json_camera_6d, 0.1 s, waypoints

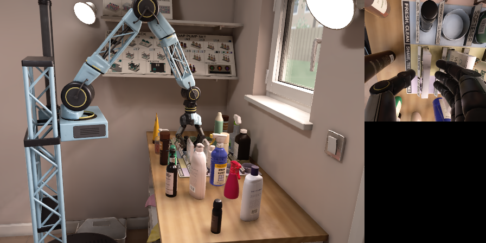R 43 120 1608, 0 96 26, 99 -4 15, 47, tips 0 -36 176, 30 34 179, 0 34 178, -30 34 179. Camera 644, 4 -97 -25
{"arm": {"position": [0.043, 0.120, 1.608], "rotation": [-0.155, -0.262, 0.953, 0.988, -0.040, 0.150], "gripper": 0.047, "thumb": [0.000, -0.036, 0.176], "index": [0.030, 0.034, 0.179], "middle": [0.000, 0.034, 0.178], "ring": [-0.030, 0.034, 0.179]}}

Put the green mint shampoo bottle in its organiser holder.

{"arm": {"position": [0.040, 0.056, 1.565], "rotation": [-0.155, -0.257, 0.954, 0.988, -0.029, 0.153], "gripper": 0.060, "thumb": [0.000, -0.043, 0.176], "index": [0.030, 0.040, 0.178], "middle": [0.000, 0.041, 0.178], "ring": [-0.030, 0.040, 0.178]}}
